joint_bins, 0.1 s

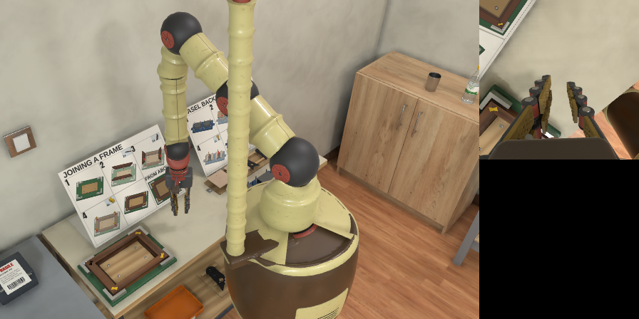R joints -26 59 -11 130 31 2 19, 431 197 94, 0 1 -100, -42 -91 -1, 25. Torso joints 421. Base. Camera -712 530 1299, 69 -34 -64, -42 -91 3

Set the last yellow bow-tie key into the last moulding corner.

128 128 128 126 62 130 195 49 128 128 128 128
